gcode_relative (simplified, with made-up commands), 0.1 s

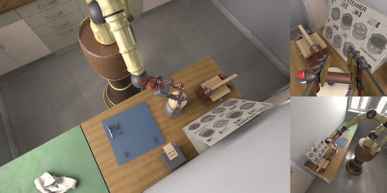R 626 103 340, 53 61 -58, 76 -66 0, 35. Base. Camera 762 -248 1164, -29 21 -94, 60 80 -1

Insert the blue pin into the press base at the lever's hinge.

G91 G1 X-8.2 Y-22.2 Z-1.9 A0.3 B-0.3 C-2.6 S35.3
